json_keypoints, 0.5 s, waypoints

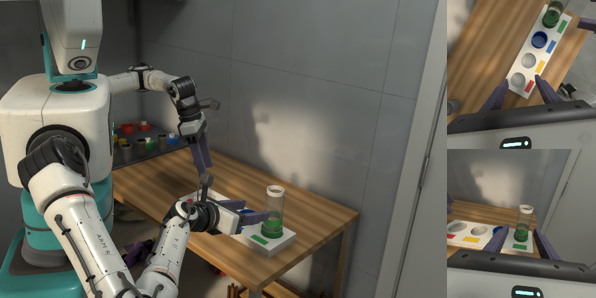R 488 -64 980, 79 53 -31, 56 -83 0, 68. L 410 184 986, 26 -10 -96, -36 -93 0, 74. Camera 187 -981 1547, 21 90 -38, 98 -22 4
{"right": {"points": [393.3, -128.3, 1016.3, 463.4, -28.0, 979.6, 512.6, -100.9, 979.8]}, "left": {"points": [379.1, 196.1, 1101.6, 393.6, 140.2, 986.3, 427.2, 228.1, 986.3]}}

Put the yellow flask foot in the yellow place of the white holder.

{"right": {"points": [393.1, -128.1, 1016.3, 463.4, -27.9, 979.4, 512.5, -100.8, 979.7]}, "left": {"points": [269.5, 358.7, 1129.5, 261.6, 307.1, 1011.6, 314.2, 385.2, 1011.5]}}
